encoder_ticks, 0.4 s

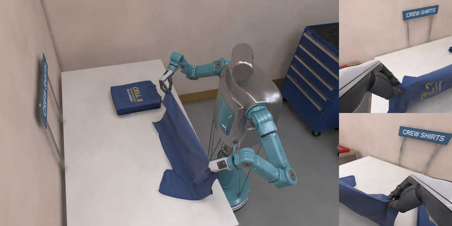R joints 32 44 3 128 72 -97 45, 426 -241 1093, -8 49 -87, 100 8 -5, 0, tips 13 35 125, 25 45 124, 4 50 126. L joints -8 61 45 127 89 -85 37, 369 369 1100, 0 -50 -87, -99 -9 6, 0, tips 14 -35 125, 20 -49 125, 4 -49 125. Torso joints 331. Base. Camera 825 1092 2258, -21 -68 -70, -96 26 4
2416,2553,2088,3506,2862,948,2563,0,13,35,125,25,45,124,4,50,126,1952,2740,2560,3495,3056,1077,2470,0,14,-35,125,20,-49,125,4,-49,125,331,0,0,2048

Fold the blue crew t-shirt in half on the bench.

2393,2551,2091,3505,2853,961,2547,0,17,58,117,20,36,120,5,43,122,1943,2719,2556,3495,3043,1085,2453,0,18,-58,117,20,-35,119,4,-42,122,331,0,0,2048
